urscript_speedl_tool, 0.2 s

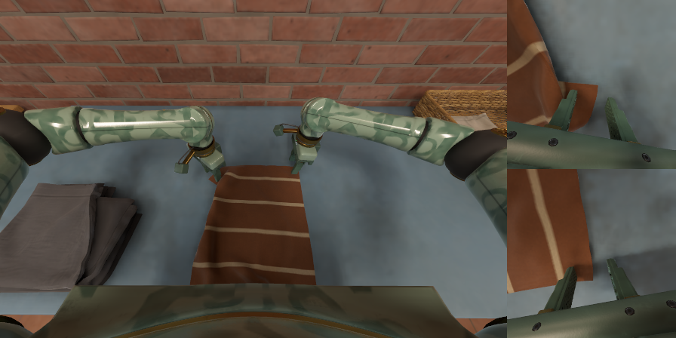R 139 477 340, -10 99 -1, -1 1 100, 46. L -136 476 304, 0 100 -1, -74 1 68, 43. Base. Head 0 56. Camera 497, 0 83 56, 100 0 0

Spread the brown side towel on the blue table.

speedl(in_tool([-0.003, -0.003, 0.025, 0.00, 0.00, 0.00]), a=5) # right
rq_move(149) # right
speedl(in_tool([-0.002, 0.000, 0.030, -0.02, -0.02, -0.12]), a=5) # left
rq_move(159) # left
set_base([0.000, 0.000, 0.00])
set_head([0.00, 0.00])
